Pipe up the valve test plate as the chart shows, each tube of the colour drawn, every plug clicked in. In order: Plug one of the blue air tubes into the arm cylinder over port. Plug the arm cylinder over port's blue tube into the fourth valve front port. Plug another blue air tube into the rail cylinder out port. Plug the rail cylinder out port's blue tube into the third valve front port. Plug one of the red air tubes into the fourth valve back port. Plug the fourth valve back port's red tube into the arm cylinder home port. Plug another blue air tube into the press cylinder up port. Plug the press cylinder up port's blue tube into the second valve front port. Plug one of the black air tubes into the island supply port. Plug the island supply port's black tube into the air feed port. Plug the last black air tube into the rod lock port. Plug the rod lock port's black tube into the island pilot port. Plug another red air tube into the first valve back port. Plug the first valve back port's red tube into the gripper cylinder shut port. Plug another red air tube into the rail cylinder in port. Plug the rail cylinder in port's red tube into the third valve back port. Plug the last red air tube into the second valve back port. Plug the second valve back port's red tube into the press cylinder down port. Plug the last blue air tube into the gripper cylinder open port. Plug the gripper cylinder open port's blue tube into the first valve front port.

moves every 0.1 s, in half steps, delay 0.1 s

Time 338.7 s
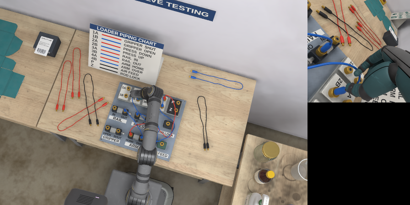C573 R488959391503600509404500528009t513525604i513556604m505537563e503910306

R559470426489486504500i500497501
R551486440491488502500i500496501
R531496464494492501500
hold
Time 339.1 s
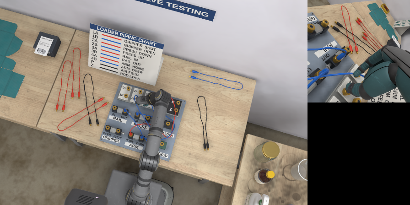C573 R496953379501600504402500522007t513526604i513554606m505537563e505905299

R506500493
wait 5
R502502500
hold
hold
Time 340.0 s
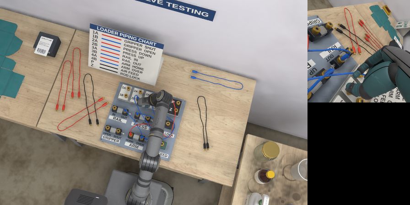C573 R497953378501600502402500520006t513526604i513553606m505537563e506904298

hold
hold
B501497500
B504488500
B509474500
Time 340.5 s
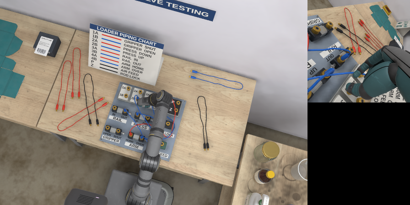C573 R497953378501600502402501520006t513526604i513553606m505537563e506904298

B514460500
B518449500
B520442500
B521438500
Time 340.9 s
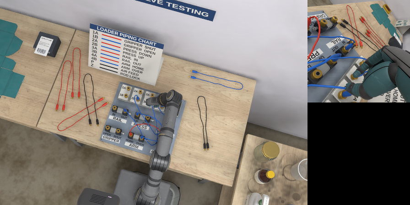C573 R509953378501600502402501520006t513526604i513553606m505537563e521904299

B521438500
B520442500
B518450500
B514460500
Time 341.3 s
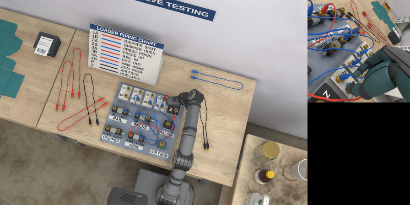C573 R538953379501600502402500520006t513526604i513553606m505537563e546904300

B510473500
B505487500
hold
hold
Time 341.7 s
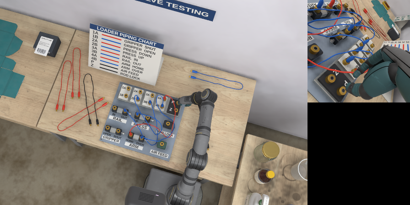C573 R552953380501600502402500520006t513526604i513553606m505537563e559904300

hold
hold
R519500480496496501500
R535500459493490502500
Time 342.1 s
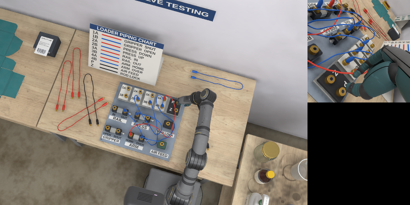C573 R551953380501600502402500520006t513526604i513553606m505537563e559904300

R560500430489486502500
R575498409487482503500
R590500390485482503500
R599502380483480502500
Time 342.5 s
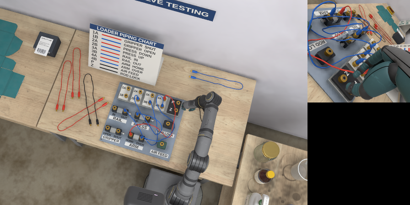C573 R558953371500600498401500514006t513526604i513553606m505537563e561902297

R602514376481478502500
R599528378481478502500
R589560394479476501500
R572590412480476499500
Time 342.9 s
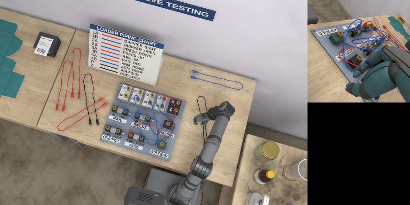C573 R572954354500600490400500505006t513526604i513553606m505537563e565899290

R546616445484480500500
R523624471490488500500
R509610490
R500588498
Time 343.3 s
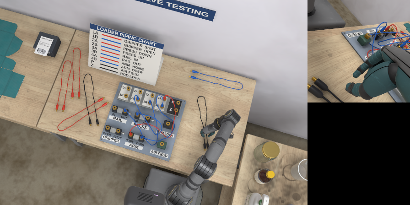C573 R583971340501598480400499492006t513526604i513553606m505537563e569902292

R500554500
hold
hold
hold
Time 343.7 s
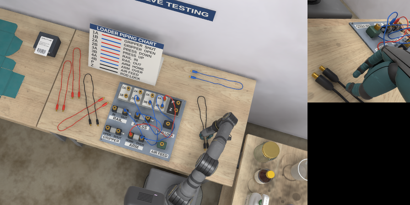C573 R583983340501598479400499491006t513526604i513553606m505537563e571905295

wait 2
R499510496500504500500
R498520491500508500500
R497534485500510498500
R495540485500510498500
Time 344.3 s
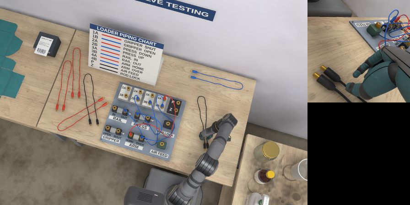C573 R583985339501598479400500494006t513526604i513553606m505537563e571905294

R497536487
R498528491500504500500
hold
R500508498
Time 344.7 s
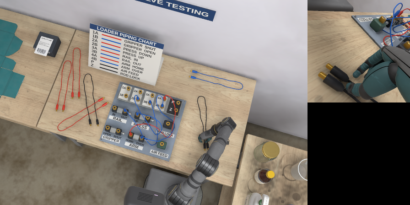C573 R582990337501598479400500497006t513526604i513553606m505537563e572905294

hold
Rt500504500i501494500
hold
Ri501494500
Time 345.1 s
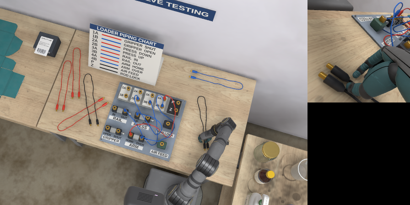C573 R582990337501598479400500498004t513527604i513551606m505537563e572905294

Rt500504500i501492499
Rt500504500
Ri501493498
Rt500504500i501494498
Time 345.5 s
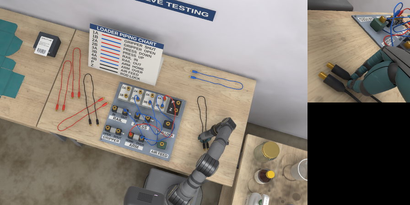C573 R582990337501598479400500498000t513531604i514546606m505537563e572905294

Rt500505500
hold
Rt499502500i500496499
Rt500505498i501493498m500500499
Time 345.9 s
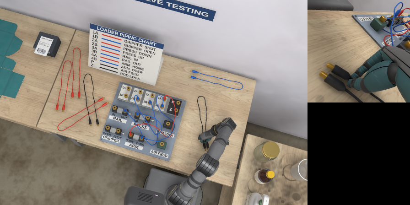C573 R582990337501598479400500498000t513533605i514547606m505537563e572905294

Rt500509496i502488496m500500497
Rt500511496i502487495
Rm500500497
Rt500512496m500500497
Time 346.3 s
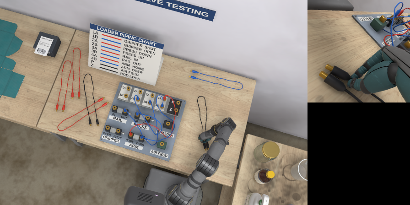C573 R582990337501598479400501498000t513533605i514545606m505537560e572905294

hold
R500496500m500500497
R500478500
R500452500500504500500m500500497
R500420502500512500500t500508497i502491497
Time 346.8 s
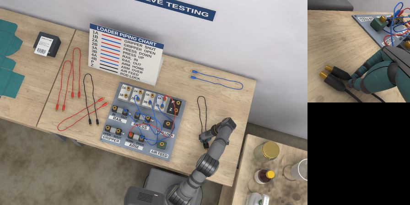C573 R582990337501598479400500497000t513533605i514545606m505537556e572905294

R494408507500526500500t500506498i501493498
R485414513500540500500
R477434517500548502500m500500501
R477458519500544502500m500500502
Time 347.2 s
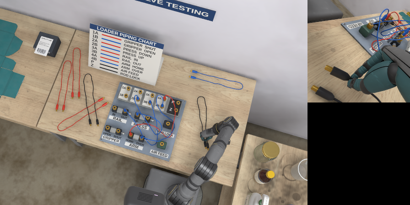C573 R582979337499598479400501506000t513533605i514545606m505537555e568900289

R482476516500532502500
R489490510500518502500
hold
hold
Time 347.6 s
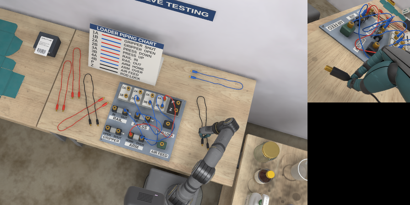C573 R578971340494598480404500529000t513532605i514545606m505537556e565897286

hold
hold
hold
B498500500
B496500500
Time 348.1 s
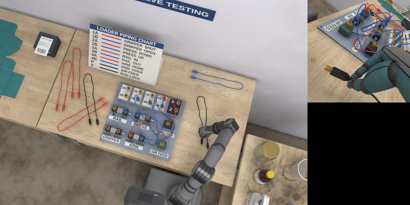C573 R578972340493598480405500530000t513532605i514545606m505537556e565897285

B494500500
B493500500
B492501500
B490501500
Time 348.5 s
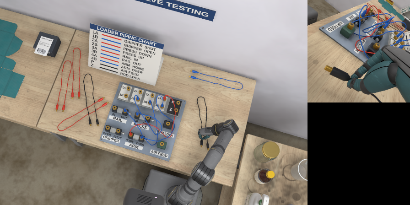C573 R577972338493598480405500530000t513532605i514545606m505537556e565897284

B489500500
B489500500
B489500500
B489500500
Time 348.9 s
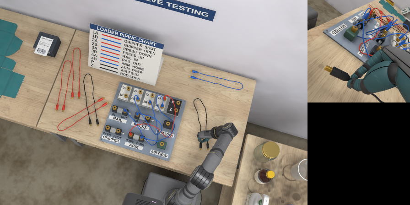C573 R576972334493598480405500530000t513532605i514545606m505537556e563897280

B489500500
B490500500
B491501500
B492500500
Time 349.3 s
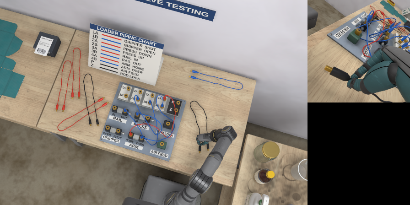C573 R574972330493598480405500530000t513532605i514545606m505537556e562897276

B494500500
B495500500
hold
hold
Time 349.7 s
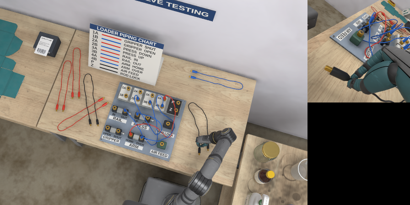C573 R574972328493598480405500530000t513532605i514545606m505537556e561897273

B498500500
B495500500
B492500500
B491500500
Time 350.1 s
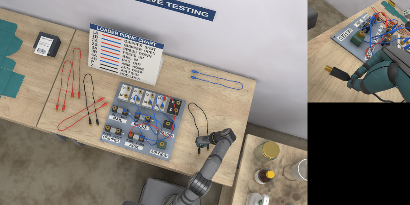C573 R573972327493598480405500530000t513532605i514545606m505537556e561897272

B492500500
B494500500
hold
hold
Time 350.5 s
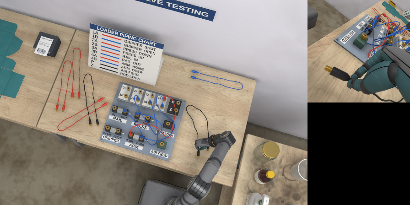C573 R572972324493598480405500530000t513532605i514545606m505537556e560897269

hold
hold
hold
R495502505500512500500
R485506511500524500500
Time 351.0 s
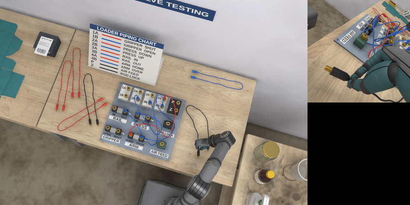C573 R572972324493598480405500530000t513532605i514545606m505537556e560897269

R473520520500542500500
R462536528500556500500
R467564525500560500500
R477584517500554500500i501493498
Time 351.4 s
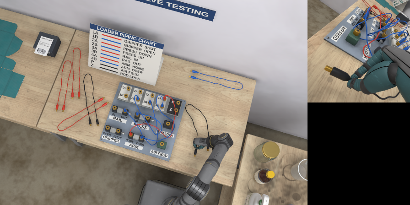C573 R569974326490598481412500547000t513532605i514545606m505537556e558896267

R490588508500536498500t500508497i501492497
R498574501500520498500t500509497i501491497m500500499
R500546500t500511497i502490497m500500498
Rt500509497i501491497
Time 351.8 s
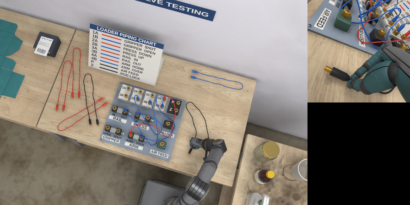C573 R565986329486598484425500566000t513532605i514545606m505537556e558896268

Rt500507498i501494498
Rt500508498i501494498m500500501
hold
Rm500500502
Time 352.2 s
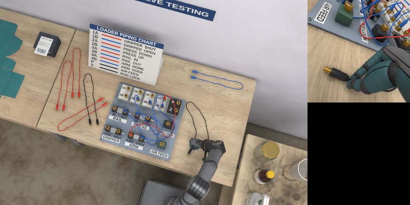C573 R565990329486598484426500567000t513531605i514544606m505537555e559897269

hold
hold
Rt500507498i501495499m500500501
Rt500502499i500500499m500500503
